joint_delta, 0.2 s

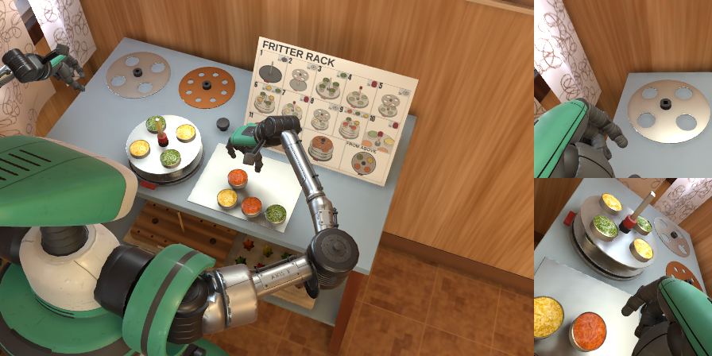R joints 82 45 -75 93 101 -64 -39, 523 -91 92, 0 -1 -100, 17 98 -1, 42, tips 15 7 125, 15 85 126, 6 44 74, -10 40 66, -21 39 59. L joints 2 86 8 111 63 -57 71, 535 414 155, 24 -31 -92, -81 -59 -1, 19, tips 15 -23 124, 15 -71 125, 6 -43 74, -10 -40 66, -21 -39 60. Torso joints 231. Base. Camera -187 -506 1213, 51 25 -83, 43 -90 -1

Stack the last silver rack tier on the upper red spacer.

R498498500495501501496499t500500500i500500500m500500500r500500500l500500500 L794430221481452459517499t500500500i500501500m500500500r500500500l500500500 B500500500
